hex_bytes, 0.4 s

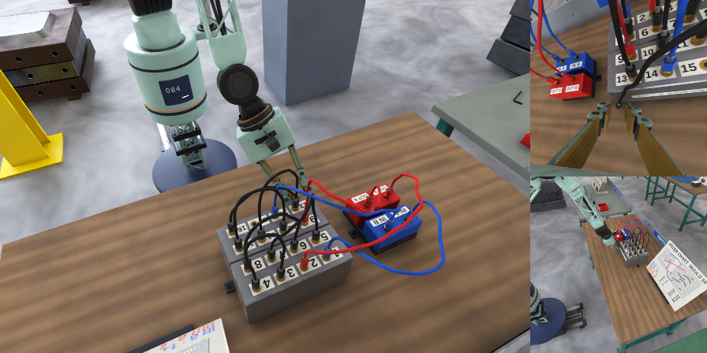R 75 651 524, 44 86 -27, -89 38 -23, 30. Base. Camera 721, -2 73 68, 100 3 0

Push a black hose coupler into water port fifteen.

7CA7FC8F67D181E829D4E800800800
